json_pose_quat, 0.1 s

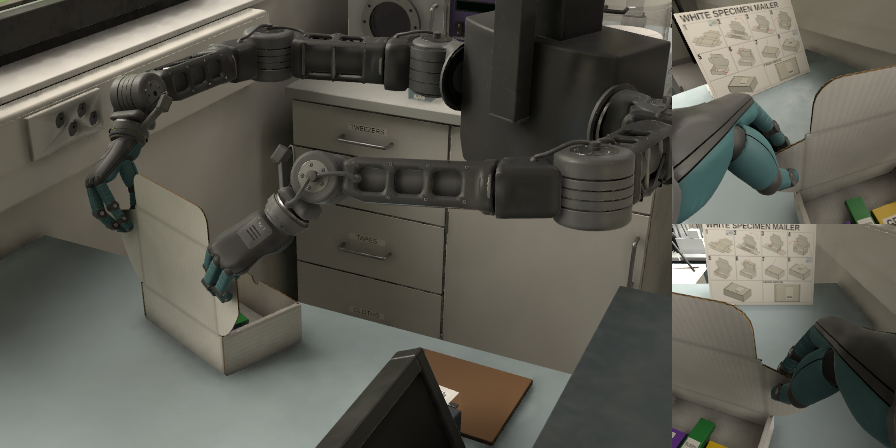R 677 -285 178, -5 49 -87, 100 4 -4, 2, tips 16 38 125, 21 54 126, 4 55 125, -12 55 122. L 663 -27 177, 0 -50 -87, -100 -5 3, 11, tips 15 -29 124, 21 -55 126, 4 -55 125, -12 -55 122. Base. Camera 1294 1048 859, -55 -71 -43, -79 62 -1
{"right": {"position": [0.677, -0.285, 0.178], "rotation": [0.197, -0.672, -0.694, -0.165], "gripper": 0.002, "thumb": [0.016, 0.038, 0.125], "index": [0.021, 0.054, 0.126], "middle": [0.004, 0.055, 0.125], "ring": [-0.012, 0.055, 0.122]}, "left": {"position": [0.663, -0.027, 0.177], "rotation": [0.186, 0.701, -0.665, 0.177], "gripper": 0.011, "thumb": [0.015, -0.029, 0.124], "index": [0.021, -0.055, 0.126], "middle": [0.004, -0.055, 0.125], "ring": [-0.012, -0.055, 0.122]}, "base": [0.000, 0.000, 0.000]}

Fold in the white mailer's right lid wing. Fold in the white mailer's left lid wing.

{"right": {"gripper": 0.001, "thumb": [0.016, 0.041, 0.124], "index": [0.021, 0.051, 0.126], "middle": [0.004, 0.054, 0.125], "ring": [-0.012, 0.048, 0.122]}, "left": {"gripper": 0.007, "thumb": [0.015, -0.030, 0.124], "index": [0.021, -0.050, 0.126], "middle": [0.004, -0.050, 0.125], "ring": [-0.012, -0.052, 0.122]}}
